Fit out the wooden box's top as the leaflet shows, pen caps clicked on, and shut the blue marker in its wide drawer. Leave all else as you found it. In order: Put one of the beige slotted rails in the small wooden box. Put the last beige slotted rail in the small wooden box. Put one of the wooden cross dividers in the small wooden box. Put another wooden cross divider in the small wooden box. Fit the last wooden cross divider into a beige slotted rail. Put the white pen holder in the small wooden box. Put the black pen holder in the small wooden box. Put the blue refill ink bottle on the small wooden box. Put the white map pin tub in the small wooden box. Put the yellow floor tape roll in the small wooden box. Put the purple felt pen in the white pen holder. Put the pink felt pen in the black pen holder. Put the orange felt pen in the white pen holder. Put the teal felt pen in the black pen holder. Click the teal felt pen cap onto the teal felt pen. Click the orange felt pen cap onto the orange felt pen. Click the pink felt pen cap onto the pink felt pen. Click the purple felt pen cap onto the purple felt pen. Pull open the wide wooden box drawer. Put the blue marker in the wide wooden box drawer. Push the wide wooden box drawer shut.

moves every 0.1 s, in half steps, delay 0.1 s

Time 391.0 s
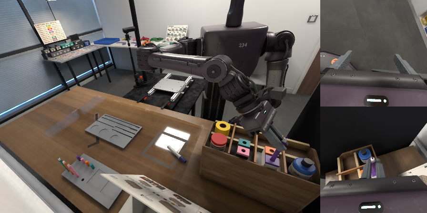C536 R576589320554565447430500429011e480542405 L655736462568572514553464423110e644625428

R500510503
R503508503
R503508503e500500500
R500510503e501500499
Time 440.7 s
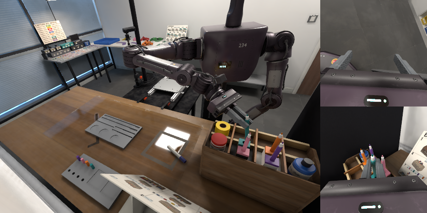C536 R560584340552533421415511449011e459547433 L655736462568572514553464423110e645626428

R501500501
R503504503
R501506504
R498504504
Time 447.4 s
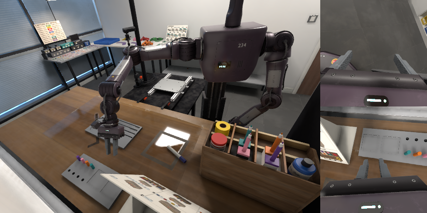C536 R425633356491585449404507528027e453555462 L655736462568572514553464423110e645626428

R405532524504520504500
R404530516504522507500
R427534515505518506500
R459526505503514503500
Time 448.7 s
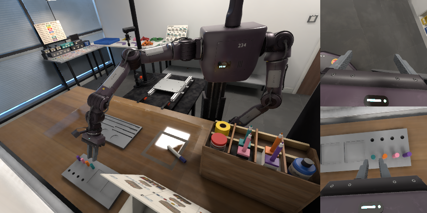C536 R397645360476587456413500549027e454555448 L655736462568572514553464423110e645626428

hold
hold
R501504499
R500512494
R496520490
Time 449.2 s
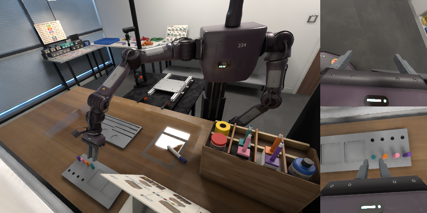C536 R397645360476587456413500549027e454555448 L655736462568572514553464423110e645626428

R494526487
R494526487
R496520490
R499510496
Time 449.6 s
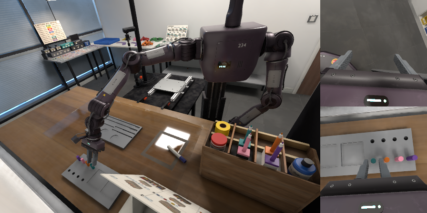C536 R396651357476587457413500549027e456557441 L655736462568572514553464423110e645626428

R501504499
hold
R503498500
R503496500500500500473
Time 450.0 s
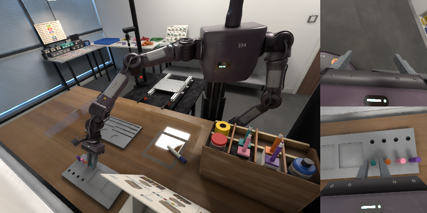C536 R395654356476587456413500549027e457559439 L655736462568572514553464423110e645626428

hold
hold
hold
hold
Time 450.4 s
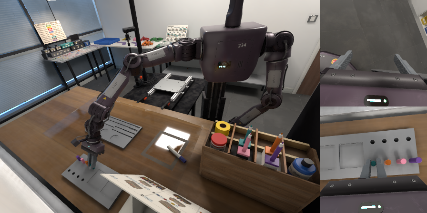C536 R395654356476587457413500549014e457559438 L655736462568572514553464423110e645626428

hold
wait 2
R503484503
R503466503
R510440502501494501500
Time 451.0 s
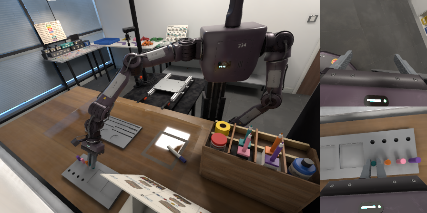C536 R395652356476587456413500549013e457558439 L655736462568572514553464423110e645626428

R521420497504488502500
R552422488508478500500
R580434481511472498500
R597446477511470498500
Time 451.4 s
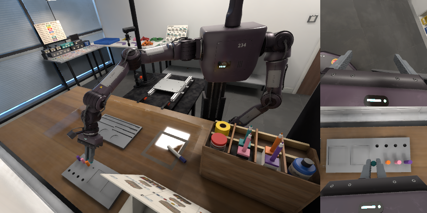C536 R398640355478587457410498543013e455553444 L655736462568572514553464423110e645626428

R605454476510470499500
R607460479507470499500
R607462481506472497500
R607462484506472497500
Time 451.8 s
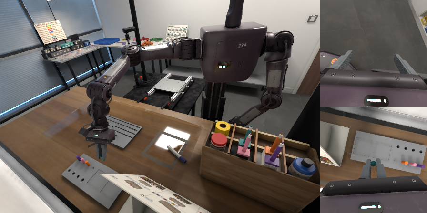C536 R422628349489591460402496518013e455549446 L655736462568572514553464423110e645626428

R608460486506472497500
R608460486506472497500
R608458486504474499500
R608458488503474497500
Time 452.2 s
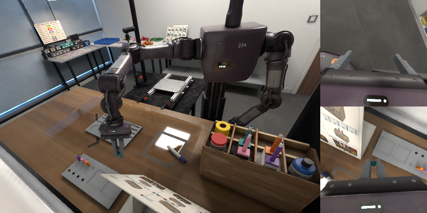C536 R445619345499592462400497497013e455547445 L655736462568572514553464423110e645626428

R607458493502474496500e508478479
R606456495503474497500e510472478
R606454495501474499500e513470472
R605454497500474497500
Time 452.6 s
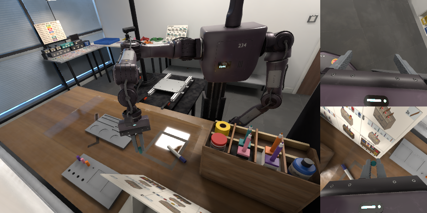C536 R469610343508593464403499477013e457543441 L655736462568572514553464423110e645626428

R603452498500474497500
R602450500499474496500
R603448501499474496500
R603448504499474496500
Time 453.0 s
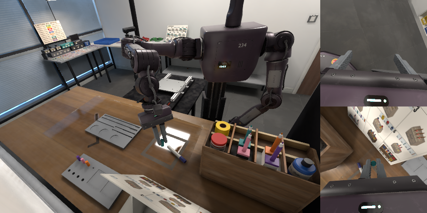C536 R491600342516593467409501458013e459538436 L655736462568572514553464423110e645626428

R603446504499474496500
R602446505497474497500e524468470
R603446507496474496500e527466470
R603446507496474496500
